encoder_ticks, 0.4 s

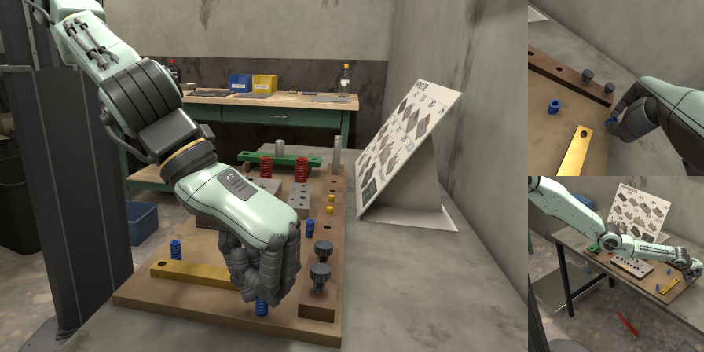R joints -14 38 35 29 -40 -45, 746 251 52, 5 4 -100, 74 67 6, 1, tips 20 41 148, 22 71 149, 8 53 84, -13 48 75. Torso joints 839. Base. Camera 1065 107 321, -86 39 -33, 41 91 2
1888,2482,2448,2373,1592,1535,1,20,41,148,22,71,149,8,53,84,-13,48,75,839,0,0,2048

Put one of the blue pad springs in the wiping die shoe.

1874,2401,2629,2321,1507,1610,0,21,50,146,23,63,147,8,53,78,-13,49,70,839,0,0,2048
